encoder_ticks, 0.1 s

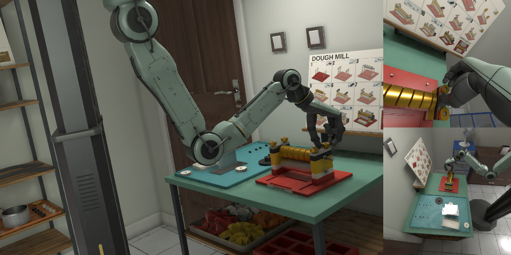R joints -9 14 107 -4 -85 5, 643 97 908, -1 -1 -100, 100 6 -1, 31, tips 19 31 149, 31 81 150, 8 82 150, -13 48 80. Torso joints 665. Base. Camera -1 -1158 1300, 16 97 -20, 97 -19 -16
1941,2211,3263,2000,1084,2104,31,19,31,149,31,81,150,8,82,150,-13,48,80,665,0,0,2048

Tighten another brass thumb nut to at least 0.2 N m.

1998,2224,3243,2161,1081,1880,31,19,32,149,31,81,150,8,81,150,-13,48,79,665,0,0,2048
